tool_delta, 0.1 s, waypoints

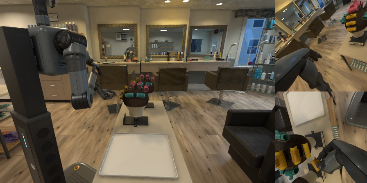R -196 341 1013, 86 12 50, 6 94 -34, 0, tips 17 38 123, 24 55 124, 6 50 125, -14 43 56. L -395 235 1266, 0 100 0, -51 0 -86, 96, tips 17 13 122, 29 -106 123, 6 -107 125, -18 -107 121. Base. Camera 568, 0 30 95, 100 1 0

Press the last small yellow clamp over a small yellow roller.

R520508495485519527500t502518493i499491496m500490495r500500500 L501500500 B500500500
